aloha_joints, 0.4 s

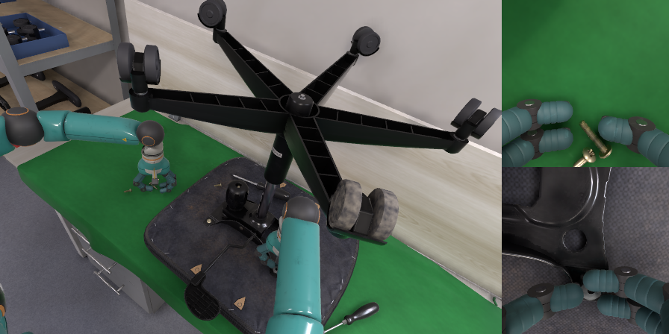R joints 93 78 -57 80 91 -92 106, 577 -389 69, -1 1 -100, 15 -99 -1, 5, tips 0 -10 129, 12 7 129, -12 17 131. L joints 104 37 -68 68 -99 89 -170, 606 66 2, -1 0 -100, -72 69 1, 19, tips 0 19 129, 12 -18 131, -12 -17 130. Torso joints 352. Camera 204 -435 747, 65 30 -69, 54 -83 15
[1.823, 0.642, -1.181, 1.195, -1.731, 1.560, -2.969, 0.15, 0.000, 0.019, 0.129, 0.012, -0.018, 0.131, -0.012, -0.017, 0.130, 1.615, 1.363, -1.003, 1.403, 1.585, -1.601, 1.851, 0.04, 0.000, -0.010, 0.129, 0.012, 0.007, 0.129, -0.012, 0.017, 0.131, 0.352]

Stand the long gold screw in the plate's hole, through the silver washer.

[1.817, 0.638, -1.184, 1.190, -1.735, 1.552, -2.972, 0.13, 0.000, 0.016, 0.129, 0.012, -0.015, 0.131, -0.012, -0.015, 0.130, 1.611, 1.360, -1.004, 1.401, 1.581, -1.595, 1.851, 0.02, 0.000, -0.009, 0.128, 0.012, 0.008, 0.130, -0.012, 0.012, 0.130, 0.352]
